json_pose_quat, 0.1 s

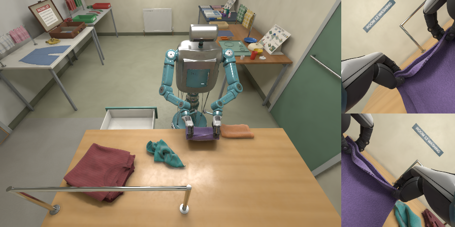R 726 -113 922, 55 6 -83, 83 9 55, 2, tips 15 38 124, 21 55 125, 4 55 125. L 727 54 923, 55 -6 -83, -83 8 -56, 2, tips 16 -38 124, 21 -55 124, 4 -55 124. Base. Camera 1354 -244 1793, -70 0 -72, 0 100 -1
{"right": {"position": [0.726, -0.113, 0.922], "rotation": [0.194, 0.641, 0.711, 0.214], "gripper": 0.002, "thumb": [0.015, 0.038, 0.124], "index": [0.021, 0.055, 0.125], "middle": [0.004, 0.055, 0.125]}, "left": {"position": [0.727, 0.054, 0.923], "rotation": [0.195, -0.642, 0.709, -0.215], "gripper": 0.002, "thumb": [0.016, -0.038, 0.124], "index": [0.021, -0.055, 0.124], "middle": [0.004, -0.055, 0.124]}, "base": [0.000, 0.000, 0.000]}

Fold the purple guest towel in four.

{"right": {"position": [0.737, -0.113, 0.907], "rotation": [0.193, 0.642, 0.711, 0.213], "gripper": 0.000, "thumb": [0.017, 0.056, 0.117], "index": [0.020, 0.044, 0.120], "middle": [0.004, 0.051, 0.123]}, "left": {"position": [0.736, 0.054, 0.908], "rotation": [0.195, -0.642, 0.709, -0.216], "gripper": 0.000, "thumb": [0.017, -0.054, 0.117], "index": [0.020, -0.045, 0.121], "middle": [0.005, -0.052, 0.122]}}
